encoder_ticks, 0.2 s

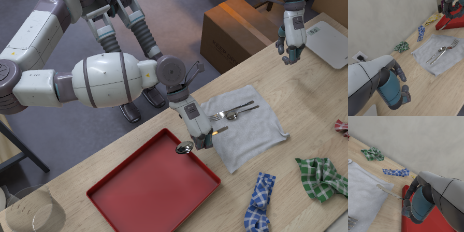R joints 134 52 -93 118 51 -78 78, 783 -176 934, 16 -2 -99, 98 -13 16, 0, tips 24 47 133, 28 65 135, 9 54 83. L joints 132 70 -85 120 76 -66 35, 701 270 955, 1 0 -100, -94 33 -1, 3, tips 24 -41 133, 27 -75 135, 9 -54 93. Torso joints 282. Base. Camera 1067 -472 1790, -41 29 -87, 58 81 0
3567,2639,991,3391,2624,1155,2937,0,24,47,133,28,65,135,9,54,83,3548,2841,1081,3419,2918,1292,2446,3,24,-41,133,27,-75,135,9,-54,93,282,0,0,2048

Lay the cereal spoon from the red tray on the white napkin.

3573,2599,988,3403,2621,1115,2987,0,25,49,133,28,63,134,9,54,83,3549,2841,1082,3419,2919,1291,2445,3,24,-41,133,26,-75,135,9,-55,92,281,0,0,2048
